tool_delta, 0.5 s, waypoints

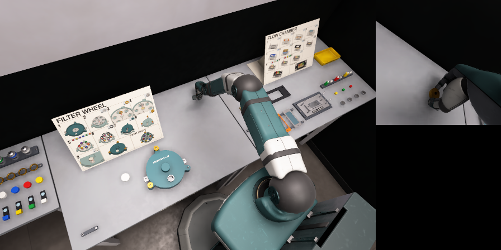R 157 1078 783, 0 100 0, -24 0 97, 13, tips 16 28 124, 16 68 125, 6 44 75. Base. Camera 1943, 8 88 47, 100 -9 0

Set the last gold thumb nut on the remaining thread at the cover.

R500500500500500500487t500511498i501489498m500500497 B500500500
